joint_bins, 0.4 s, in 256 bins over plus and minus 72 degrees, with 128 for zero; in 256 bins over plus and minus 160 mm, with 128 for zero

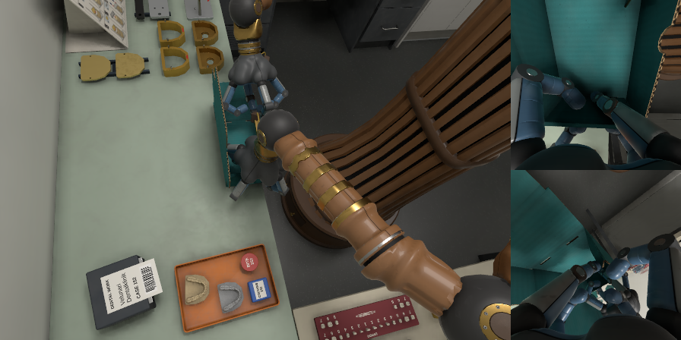R joints 62 50 -101 108 80 -67 -57, 555 -52 903, -6 64 -77, -15 75 64, 15, tips 0 0 178, 34 0 132, 0 35 132, -34 0 132. L joints 42 71 -111 107 63 -72 115, 598 109 861, 6 -7 -100, -73 -68 1, 15, tips 0 -1 179, 35 0 132, 0 -35 132, -35 0 132. Torso joints 439. Base. Camera 744 397 1624, -19 -37 -91, -97 20 12

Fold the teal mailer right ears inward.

124 133 129 129 131 125 120 19 128 128 128 128 128 128 128 128 128 128 128 128 128 128 128 128 128 128 128 14 128 128 129 128 128 128 128 128 128 129 128 127 128 128 128 128
